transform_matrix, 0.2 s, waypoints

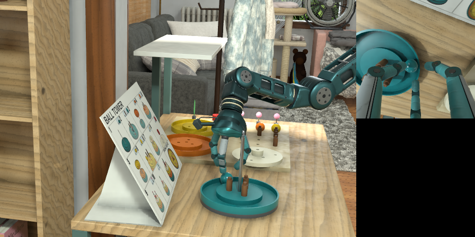R 556 355 73, 2 -1 -100, -15 -99 0, 46, tips 0 -31 153, 27 15 153, -27 16 153. Base. Camera 431 1729 585, 18 -95 -27, -98 -20 3
matrix: 0.988 -0.151 0.023 0.556 -0.151 -0.989 -0.006 0.355 0.024 0.003 -1.000 0.073; gripper: 0.046; thumb: 0.000 -0.031 0.153; index: 0.027 0.015 0.153; middle: -0.027 0.016 0.153
base: 0.000 0.000 0.000

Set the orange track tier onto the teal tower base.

matrix: 0.994 -0.081 0.067 0.569 -0.079 -0.996 -0.029 0.316 0.070 0.024 -0.997 0.077; gripper: 0.044; thumb: 0.000 -0.029 0.153; index: 0.025 0.015 0.153; middle: -0.026 0.015 0.153
base: 0.000 0.000 0.001
